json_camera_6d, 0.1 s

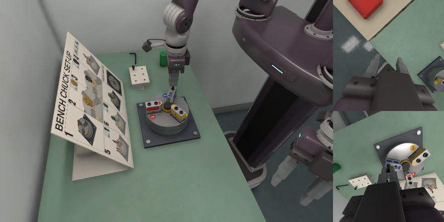R 24 -107 699, -3 63 77, 9 77 -63, 11. L 252 154 396, -26 80 55, -78 -51 37, 48. Base. Camera 624, 4 -63 -77
{"right": {"position": [0.024, -0.107, 0.699], "rotation": [0.995, -0.055, 0.083, 0.095, 0.772, -0.628], "gripper": 0.011}, "left": {"position": [0.252, 0.154, 0.396], "rotation": [-0.574, 0.332, -0.749, -0.778, -0.506, 0.372], "gripper": 0.048}, "base": [0.000, 0.000, 0.000]}

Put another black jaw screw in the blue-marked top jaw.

{"right": {"position": [0.025, -0.104, 0.704], "rotation": [0.995, -0.054, 0.084, 0.095, 0.771, -0.630], "gripper": 0.000}, "left": {"position": [0.252, 0.154, 0.396], "rotation": [-0.574, 0.331, -0.749, -0.778, -0.505, 0.372], "gripper": 0.048}, "base": [0.000, 0.000, 0.000]}
